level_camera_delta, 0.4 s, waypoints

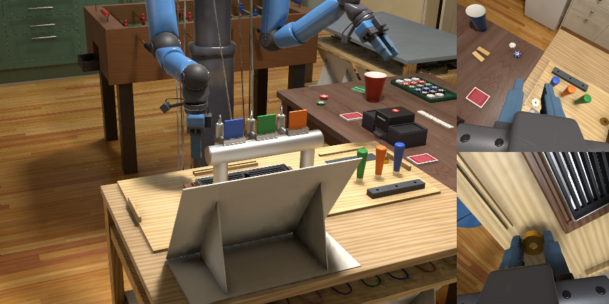R -88 730 1622, 0 100 -5, 3 -5 -100, 30. L 500 496 1844, 54 64 -55, -71 0 -70, 28. Base. Camera 838, 0 41 91, 100 -1 0

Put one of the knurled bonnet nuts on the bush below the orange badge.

R590369477491446498470 L500500500 B500500500
